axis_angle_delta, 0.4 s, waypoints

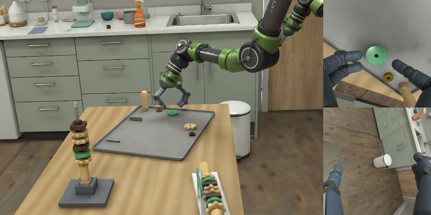R 497 -231 240, 83 -12 -54, 38 -58 72, 126, tips 0 -75 146, 12 74 147, -12 74 147. L 586 287 36, 0 0 -100, 39 92 0, 49, tips 0 34 131, 12 -33 132, -12 -32 132. Base. Camera -695 1393 675, 72 -59 -35, -65 -76 -6

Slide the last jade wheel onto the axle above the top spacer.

right position: -0.1 0.0 0.0; thumb: 0.0 0.0 0.0; index: 0.0 0.0 0.0; middle: 0.0 0.0 0.0
left position: 0.2 0.0 -2.3; rotation: -0.05 -0.15 0.99 3.9; thumb: 0.0 0.0 -0.1; index: 0.0 0.0 0.0; middle: 0.0 0.0 0.0
base: 0.0 0.0 0.0
